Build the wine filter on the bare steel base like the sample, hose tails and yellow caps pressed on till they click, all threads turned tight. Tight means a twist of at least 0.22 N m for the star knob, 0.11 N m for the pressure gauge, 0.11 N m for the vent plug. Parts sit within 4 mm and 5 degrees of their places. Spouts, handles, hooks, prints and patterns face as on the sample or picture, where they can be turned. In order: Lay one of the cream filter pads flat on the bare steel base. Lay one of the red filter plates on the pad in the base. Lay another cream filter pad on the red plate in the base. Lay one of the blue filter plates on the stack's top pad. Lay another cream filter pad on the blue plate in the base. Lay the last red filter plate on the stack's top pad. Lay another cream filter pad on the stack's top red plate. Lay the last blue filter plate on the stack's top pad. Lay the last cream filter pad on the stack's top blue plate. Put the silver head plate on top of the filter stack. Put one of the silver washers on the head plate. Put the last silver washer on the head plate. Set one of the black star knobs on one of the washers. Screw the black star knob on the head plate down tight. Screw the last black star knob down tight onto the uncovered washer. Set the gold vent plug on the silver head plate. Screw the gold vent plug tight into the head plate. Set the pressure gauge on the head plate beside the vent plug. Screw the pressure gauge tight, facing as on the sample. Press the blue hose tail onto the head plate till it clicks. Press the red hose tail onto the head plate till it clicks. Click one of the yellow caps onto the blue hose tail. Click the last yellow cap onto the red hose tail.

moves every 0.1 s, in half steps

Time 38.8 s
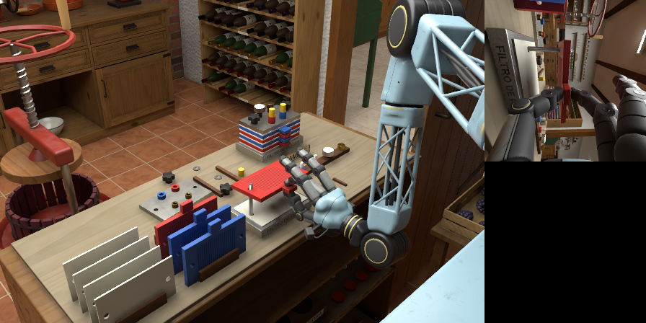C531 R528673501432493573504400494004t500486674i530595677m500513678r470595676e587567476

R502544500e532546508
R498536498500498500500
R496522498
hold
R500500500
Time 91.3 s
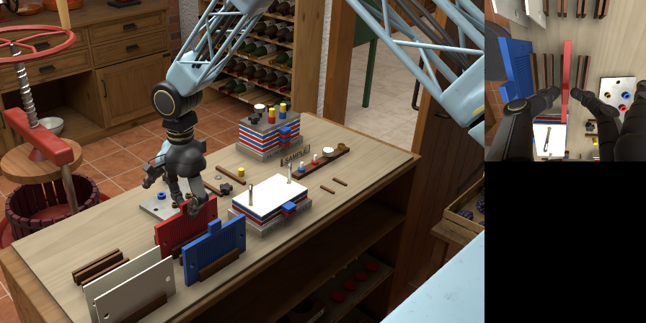C531 R463669480499600500432499574018t500478676i530624657m500519678r470625657e529516435

Rt500505500m500495500
Rt500505500m500495500
R500500500500502500500t500505500m500495500
Rt500507498i500499501m500489496r500499501
Rt500521489i500495504m500468482r500494505
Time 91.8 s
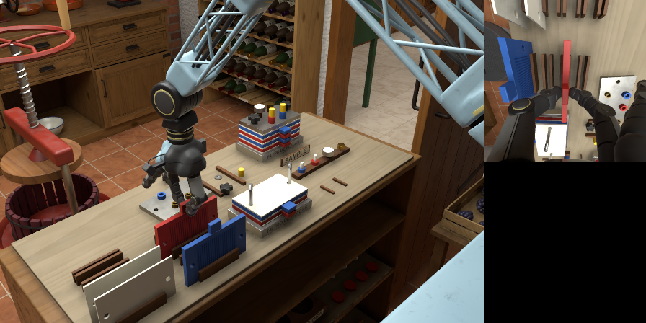C531 R463668480499600500433499574008t500483676i530624657m500515679r470625657e529516435

R500498500t500533480i500493506m500451465r500493506
R500484500t500537476i500492506m500447459r500493506
R500466500500498500500i500492506m500446459r500492506
R502450500t500536478i500492506r500492506
R502436500500498500500i500492505r500492506e527464488
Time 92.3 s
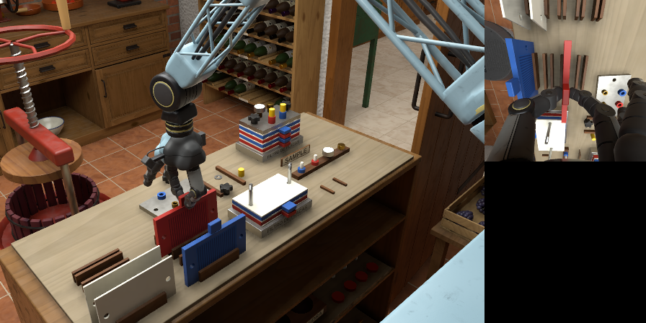C531 R463664480499600501432499574004t500486675i530615665m500513677r470615665e531512434

R506416500504500502500i500492505r500492505e535448478
R512404503508500506500i500492505r500492505e544432467
R530414506515500515500i500492505r500492505e555422457
R549438513521500521500i500492505r500492504
R561464516524500526500
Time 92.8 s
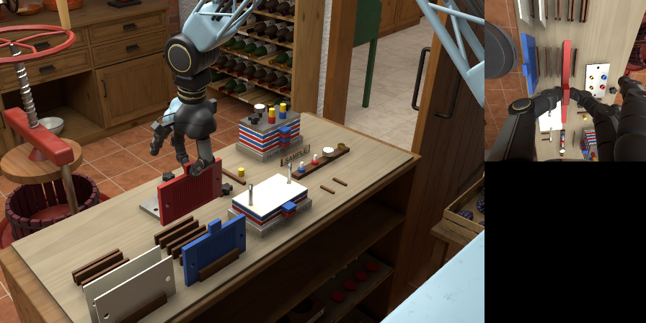C531 R467643482491599510433487573004t500486675i530603673m500513678r470604672e544494424

R561484516526500526500
R561500516527500524500i500498501r500495502
R561506516526500526500
R563510516526500526500
R565510518528500526500
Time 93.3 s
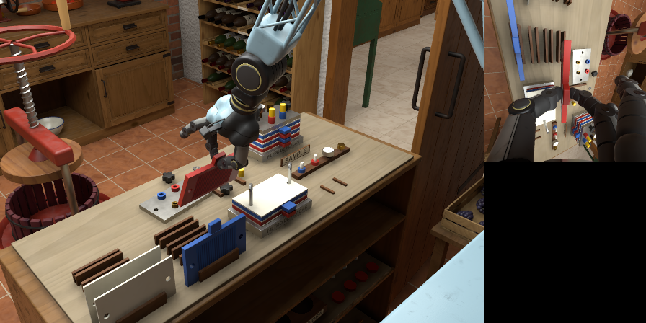C531 R486641487466587536441451564004t500486675i530598675m500513678r470595676e551484415

R563510518528500526500
R563510518528500526500
R565510520528500526500
R563512520528500526500
R561512520528500526500
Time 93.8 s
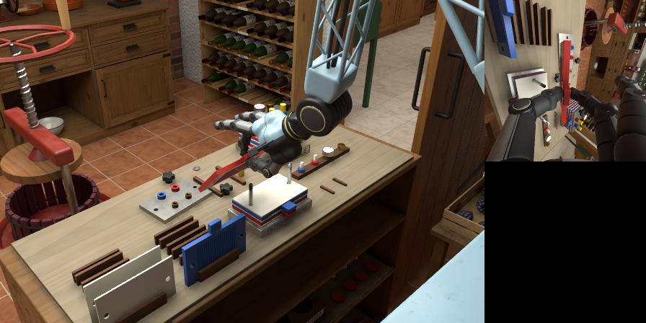C531 R503643493448564556456424547004t500486674i530598675m500514678r470595676e548489420

R561514518526500526500
R561514518526500526500
R559516520528500528500
R555520519528500528500
R549524517528500528500
